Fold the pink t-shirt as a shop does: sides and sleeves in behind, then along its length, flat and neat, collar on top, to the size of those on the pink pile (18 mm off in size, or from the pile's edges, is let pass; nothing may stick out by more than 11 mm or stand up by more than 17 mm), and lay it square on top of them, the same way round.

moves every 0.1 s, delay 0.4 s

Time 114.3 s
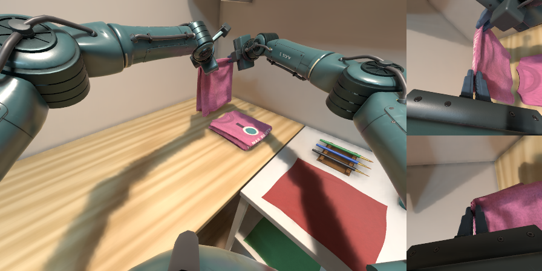C538 R530535432464535586526593473007e573525314 L504535407513545588545577454006e450511300

R505517494 L505517494499499499500e501502501
R507515493499499499500 L506515493498499499500e502502500
R507514492498498498500 L508514492
R509511491497498499500 L509511490499499500500
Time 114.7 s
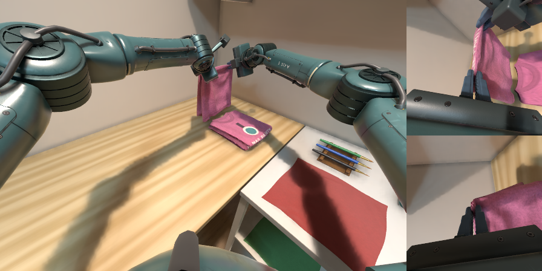C538 R530542432463536586526593473007e575528314 L505542407512546588545576454006e450513301

R511510489497499499500 L511510488499499500500
R511510488497499498500 L511509488498499499500
R511509488497498498500 L511509488
R511510489 L511510489498500499500
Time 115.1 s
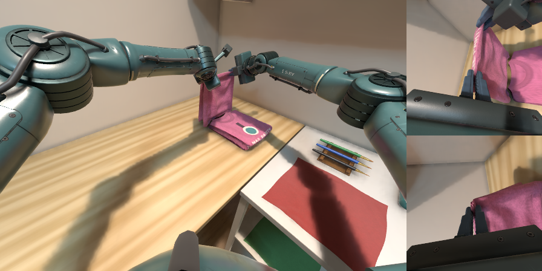C538 R533548429462538584528592472007e581530313 L507548404512548587546575453006e451514301

R511510489498499499500 L511510489
R511511489498499498500 L510511489498499500500
R510510490498499498500 L510511489
R510511490498499499500 L510511489499500499500
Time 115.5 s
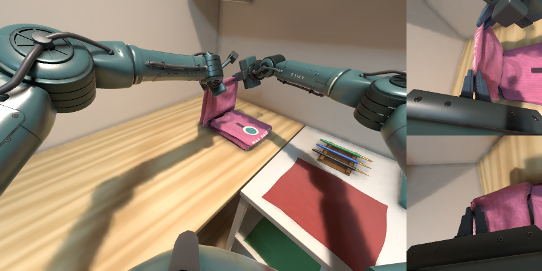C538 R537552424461542582531590468007e588530310 L512553399511549586548573452006e452513300

R510511489497499499500e511497494 L510511489499500499500
R510511489497499498500e511498493 L509510490499499499500
R509509491e510500494 L509510490498499499500
R508510492498499499500 L508510492
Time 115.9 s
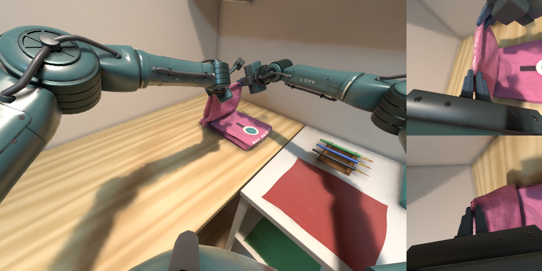C538 R542557420461545580533588466007e594530307 L517557394511551585548572450006e454514300

R507508493 L507508493
R506507494499499499500 L506506494499500499500e500506502
R505506495 L504504495e498507503
L502503498
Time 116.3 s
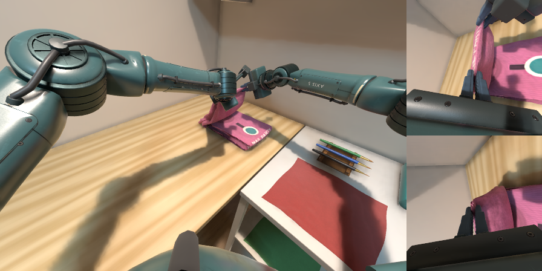C538 R546562416461549578536586464007e599530305 L521562390511553584550570449006e456515301

R500500499499500500500 L501501499
hold
hold
hold
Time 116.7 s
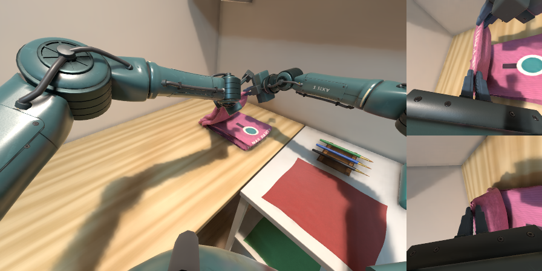C538 R549565413461551577537585463007e602531303 L523565387512554583550569448006e457517301

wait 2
R502503498 L502502498
R504505496500500499500 L504504496
R507508494499500499500 L506507493499499500500
R508509492499499499500 L507509492499499499500
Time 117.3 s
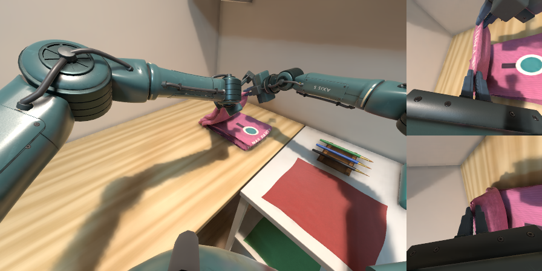C538 R549565413461551576537585462007e602531303 L524565387512554583550569448006e457517301

R509512490498499499500 L509511491499500499500
R509512490498499499500 L510511490498500499500
R510512490498499499500 L510512489
R510512490498499499500 L510512489498499499500
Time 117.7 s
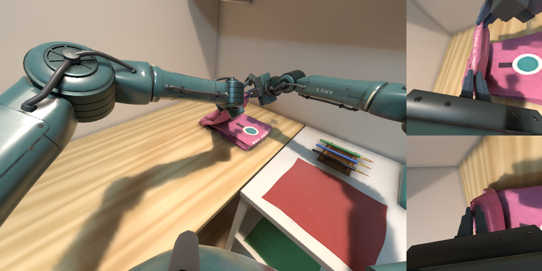C538 R551567411461552576538584461007e603531302 L525567385511554583551569448006e458518301

R510512490498499499500 L509512490
R510512490498499499500 L509511490498500499500
R510512490498499498500 L510511489498500498500e501513503
R510512489 L510511489
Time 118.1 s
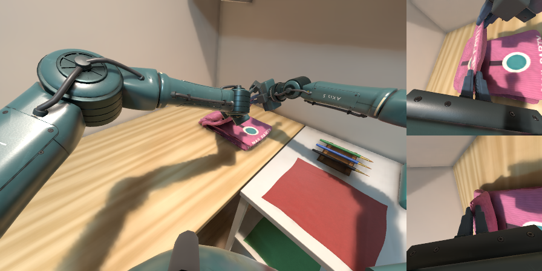C538 R554572407461554574539583460007e608533299 L529572382512556582552567447006e460520301

R509512489498500499500 L509512490498499499500
R510512490498500499500 L509511490498499499500
R510511490498499498500 L510511490498500498500
R510512490498499498500 L510512490498500498500
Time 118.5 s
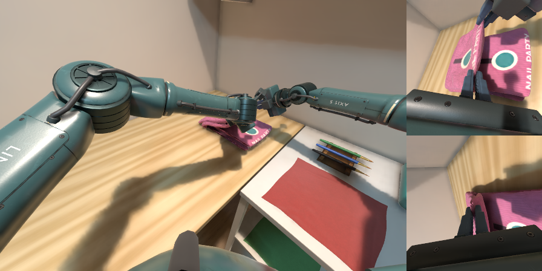C538 R559577402461557572542581458007e611534296 L534577377513558581554564445006e462523302

R509511491498500498500 L509511490498500498500e504510501
R508510492498500499500 L508510491498500499500e502515502
R506508493498499499500 L507508493498500499500
R505506494 L505506495
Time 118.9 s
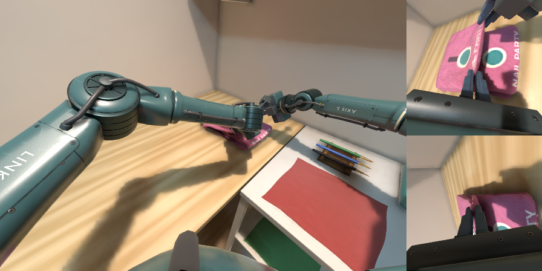C538 R564582398462560570544579456007e615536292 L538582372514560579555562444006e464527302

R503503497 L503503497499499499500
hold
hold
hold
